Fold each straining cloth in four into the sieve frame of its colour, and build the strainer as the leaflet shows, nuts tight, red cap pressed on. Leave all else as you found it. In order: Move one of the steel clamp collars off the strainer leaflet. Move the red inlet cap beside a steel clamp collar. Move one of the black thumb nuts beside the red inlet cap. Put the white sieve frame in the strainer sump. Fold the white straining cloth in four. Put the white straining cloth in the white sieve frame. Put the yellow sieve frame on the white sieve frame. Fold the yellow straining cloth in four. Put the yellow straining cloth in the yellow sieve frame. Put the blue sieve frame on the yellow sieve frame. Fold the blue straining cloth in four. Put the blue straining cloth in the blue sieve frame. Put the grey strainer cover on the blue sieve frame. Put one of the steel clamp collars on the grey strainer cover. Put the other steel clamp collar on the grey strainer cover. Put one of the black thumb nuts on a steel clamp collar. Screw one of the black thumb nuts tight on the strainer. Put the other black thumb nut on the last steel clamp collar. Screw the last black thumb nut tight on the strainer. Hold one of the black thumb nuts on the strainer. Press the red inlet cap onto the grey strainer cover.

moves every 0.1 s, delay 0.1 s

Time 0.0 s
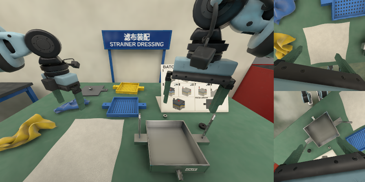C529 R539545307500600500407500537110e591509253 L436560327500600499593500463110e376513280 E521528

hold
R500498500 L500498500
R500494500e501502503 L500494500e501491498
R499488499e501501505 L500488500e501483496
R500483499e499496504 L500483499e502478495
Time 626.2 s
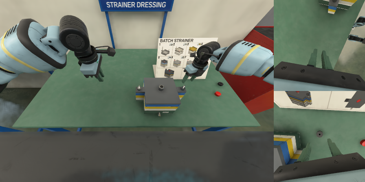C555 R587625353500600500596500529054e621552286 L458589330500599515500515401016e389551291 E500554

R500537500
R500536501
R500532500
R500526500
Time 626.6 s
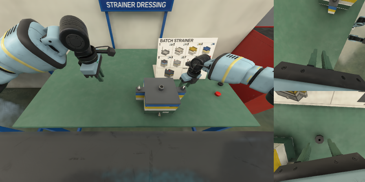C555 R587640353500600500596500529054e618559288 L458589330500599514500514401016e389551291 E500554

R500518500
R500511500
R500505500
hold
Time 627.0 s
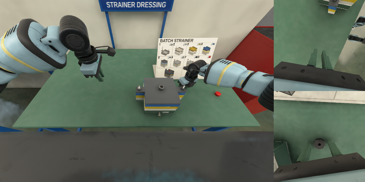C555 R587646353500600500596500529054e617562288 L458589330500599515500515401016e389551291 E500554

hold
R500500500500500500460
R500500500500500500460
R500500500500500500460
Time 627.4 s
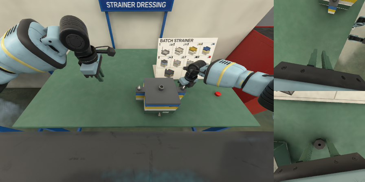C555 R587646353500600500596500529033e617562288 L458589330500599514500514401016e389551291 E500554

R500500500500500500467
hold
hold
R500493500
R500485500
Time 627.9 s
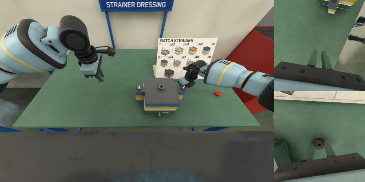C555 R587646353500600500596500529032e617562288 L458589330500599514500514401016e389551291 E500554

R500476500e505485499
R500470499
R500462500
R500458500
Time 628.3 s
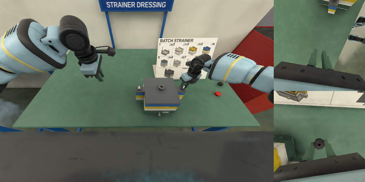C555 R587632353500600500596500529032e620555287 L458589330500599514500514401016e389551291 E500554

R500456500500498500500
R498458499500496500500
R497461498499493500500
R495465498499489500500
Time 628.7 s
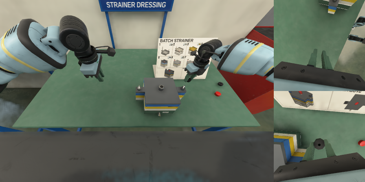C555 R586614353500600500594500534032e622548285 L458589330500599514500514401016e389551291 E500554

R494468498500486499500
R493470497500484499500
R492470497500482500500
R492471497499482500500e498484500
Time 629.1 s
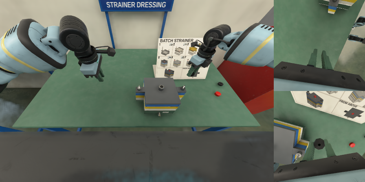C555 R583600352500600501583500556032e622542285 L458589330500599514500514401016e389551291 E500554

R490475496499482500500e497487501
R488479496500482500500e497491502
R485486496500482500500
R483492495500482500500
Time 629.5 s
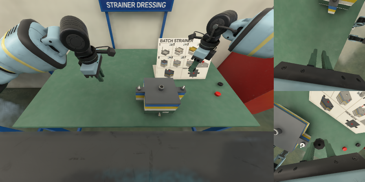C555 R578591350500600500565500576032e621538286 L458589330500599514500514401016e389551291 E500554

R480494495500482500500
R480497495500482500500
R479498495500482500500
R479498494500483500500
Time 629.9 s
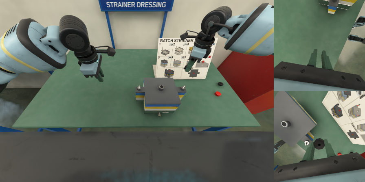C555 R570589348500600500545500590032e619537288 L458589330500599515500515401016e389551291 E500554

R479498494500483500500
R480498495500482500500
R479498495499482500500
R479498494499482500500
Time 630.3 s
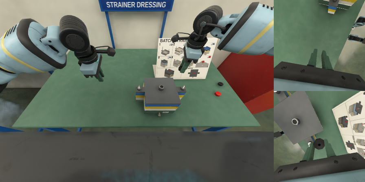C555 R561588346500600500519500598032e615537290 L458589330500599514500514401016e389551291 E500554

R479498494500482500500
R479497495500482501500
R479498495500482500500e490496506
R479498494500482500500e489495506
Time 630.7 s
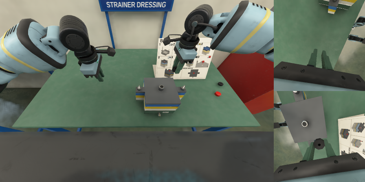C555 R551587343500600500488500599032e610536294 L458589330500599514500514401016e389551291 E500554

R478498494500482500500
R477499494500482500500
R477500493500483500500
R476499493500483500500
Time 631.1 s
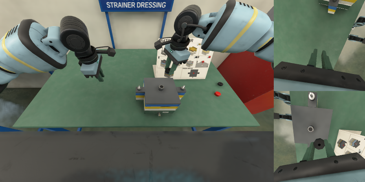C555 R541587340500600500462500592032e605536297 L458589330500599514500514401016e389551291 E500554

R476500493500482500500
R476500493500482500500
R476500493500482501500
R475500493500482501500
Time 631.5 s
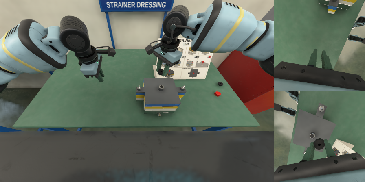C555 R530587337500600500438500579032e598536300 L458589330500599514500514401016e389551291 E500554

R475500493500482500500
R476500493500482500500
R476500493500482500500
R476500493500483500500
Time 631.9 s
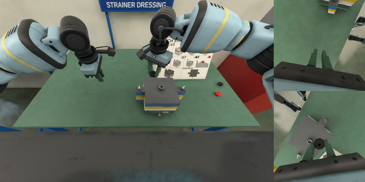C555 R520587334500600500419500559032e590536303 L458589330500599514500514401016e389551291 E500554

R475500493500483500500
R476501493500483500500e481497505
R479506493500486500500
R482511494500491500500
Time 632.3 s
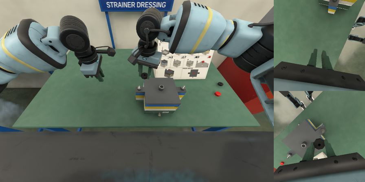C555 R511587331500600500408500539032e584535305 L458589330500599514500514401016e389551291 E500554

R487512496500495500500
R492509497
R496505499
hold
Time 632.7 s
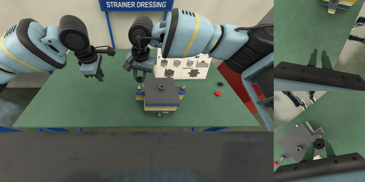C555 R505591330500600500406500533032e579538306 L458589330500599515500515401016e389551291 E500554

R500500500
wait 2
R500501500
R500503500
R500504500
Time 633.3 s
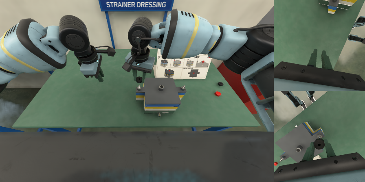C555 R505592330500600500406500533032e579538306 L458589330500599514500514401016e389551291 E500554

R500504500
R500504500
R500505500500499500500
R501505501
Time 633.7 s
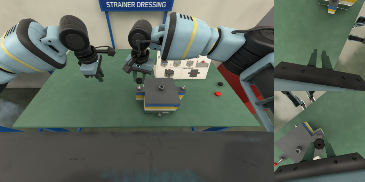C555 R505594330500600500406500533032e579539306 L458589330500599514500514401016e389551291 E500554

R501504501
R500504500
R500504500
R500504500
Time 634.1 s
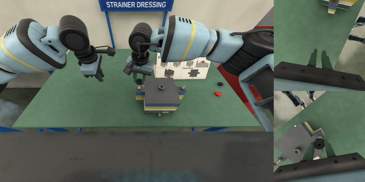C555 R505596330500600500405500533032e579540307 L458589330500599514500514401016e389551291 E500554

R500504500
R500505500
R500505500
R500505500
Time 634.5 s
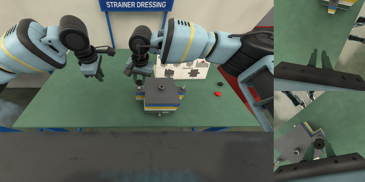C555 R505598330500600500405500533032e579541307 L458589330500599514500514401016e389551291 E500554

R500504500
R500504500
R500504500
R500505500
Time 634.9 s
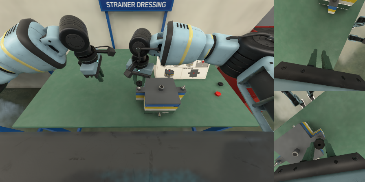C555 R505600330500600500405500533032e579542307 L458589330500599515500515401016e389551291 E500554

R500505500
R500504500
R500504500
R500504500
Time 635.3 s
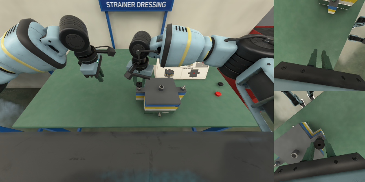C555 R505602330500600500405500533032e579543307 L458589330500599515500515401016e389551291 E500554

R500504500
R500504500
R500505500
R500505500
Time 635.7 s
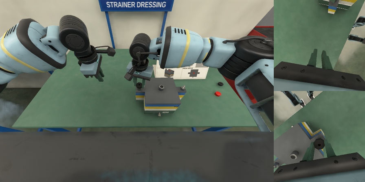C555 R505603330500600500405500533032e579544307 L458589330500599514500514401016e389551291 E500554

R500505500
hold
R500501500
R500500500
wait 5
R500500500500508500500
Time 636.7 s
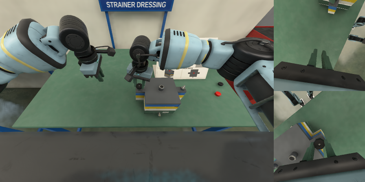C555 R505605330500600500405500533032e579545307 L458589330500599514500514401016e389551291 E500554

R500500500500523500500
R500501500500535500500
R500501500501539500500
R500502500501540500500
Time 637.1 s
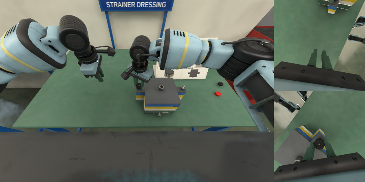C555 R505605330500600500420500559032e579545307 L458589330500599515500515401016e389551291 E500554

R500502500500540500500
R499501500500540500500
R499501500500540500500
R499501500500540500500
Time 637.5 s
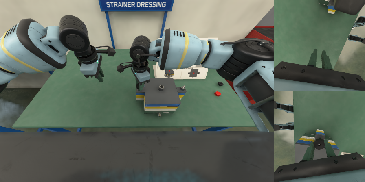C555 R506605330500600500467500595032e579545307 L458589330500599515500515401016e389551291 E500554

R499501500500540500500
R499501501501539500500
R499501501501539500500
R499501501500540500500
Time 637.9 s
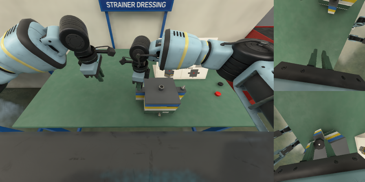C555 R505605330500600500533500594032e578546307 L458589330500599515500515401016e389551291 E500554

R499500501500540500500
R499501501501540500500
R499501501501540500500
R500501501500540500500
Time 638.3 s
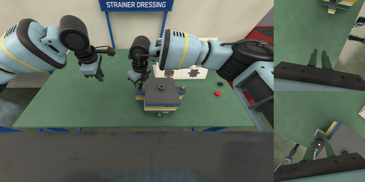C555 R505605330501600500576500565032e578546307 L458589330500599515500515401016e389551291 E500554

R500501501500540500500
R500501501501540500500
R500501501501539500500
R500501501500539500500
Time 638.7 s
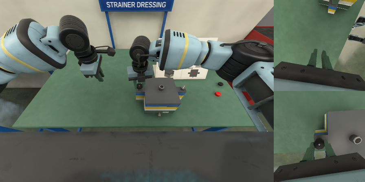C555 R505605330500600500600500503032e579546307 L458589330500599515500515401016e389551291 E500554

R500501501500540500500
R500501501500540500500
R500501501500540500500
R500501501500540500500
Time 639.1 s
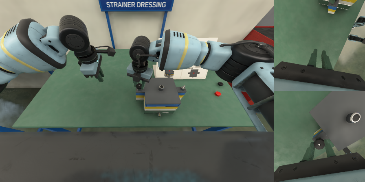C555 R505605330500600499584500446032e579547307 L458589330500599515500515401016e389551291 E500554

R501501501500540500500
R501501501500540500500
R501501501500536500500
R501501501500521500500
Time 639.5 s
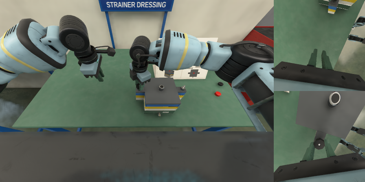C555 R505605330500600499539499408032e579547307 L458589330500599515500515401016e389551291 E500554

R501501501500507500500
hold
hold
R501501501500500500504
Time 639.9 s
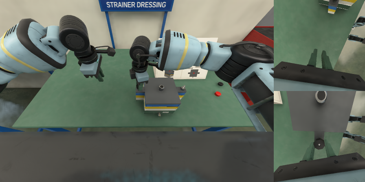C555 R505605330500600499527499404032e579547307 L458589330500599515500515401016e389551291 E500554

hold
hold
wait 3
R500500500500500500518
hold
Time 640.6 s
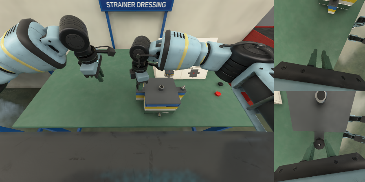C555 R505605330500600499527499404033e579547307 L458589330500599515500515401016e389551291 E500554

hold
R500500500
hold
hold
R500500500500495500500
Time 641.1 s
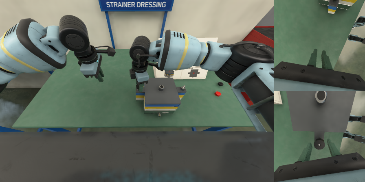C555 R505605330500600499527499404051e579547307 L458589330500599515500515401016e389551291 E500554

R500500500500477500500
R500500500500459500500
R500500500500452500500
R500500500500451500500
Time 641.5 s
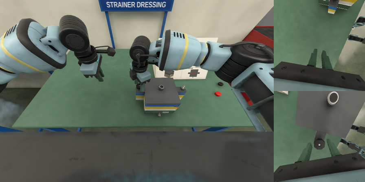C555 R505605330500600499564499423051e579547307 L458589330500599515500515401016e389551291 E500554

R500500500500451500500
R500500500500450500500
R499500500500450500500
R499500500500451500500
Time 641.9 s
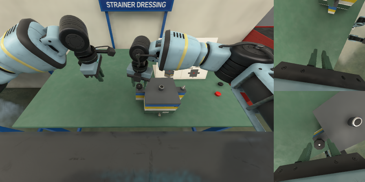C555 R505605330500600499597499478051e578548307 L458589330500599515500515401016e389551291 E500554

R500500499500451500500
R500500500500450500500
R500500500500450501500
R500500500500450501500
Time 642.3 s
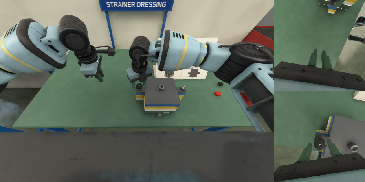C555 R505605330501600499582500558051e578548307 L458589330500599515500515401016e389551291 E500554

R501500500501451500500
R500500501501451500500
R500500501500450500500
R500500500500450500500
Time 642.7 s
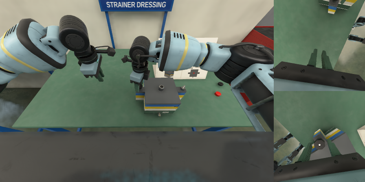C555 R505605330500600500521500598051e579548307 L458589330500599515500515401016e389551291 E500554

R500500500500458500500
R500500500500478500500
R500501500500494500500
hold
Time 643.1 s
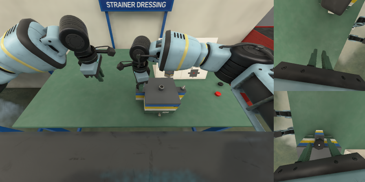C555 R505605330500600500474500596051e579548307 L458589330500599515500514401016e389551291 E500554

R500500499
hold
hold
hold
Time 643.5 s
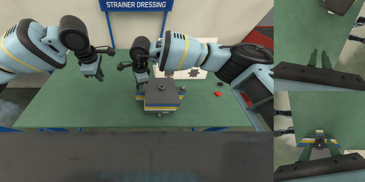C555 R505605330500600500473500596051e579548307 L458589330500599515500515401016e389551291 E500554

R500500501500500500495
hold
R500500500500500500495
hold
R500500500500500500495
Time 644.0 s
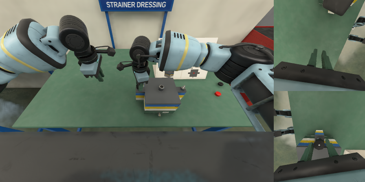C555 R505605330500600500473500596041e579548307 L458589330500599514500514401016e389551291 E500554

hold
R500500500500500500495
hold
R500500500500500500495
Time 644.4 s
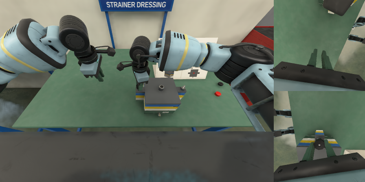C555 R505605330500600500473500596033e579548307 L458589330500599515500514401016e389551291 E500554

hold
R500500500500500500495
R500500500500500500504
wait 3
R500500500500502500500
R500500500500508500500
R500500500500513500500
R500500500500515500500
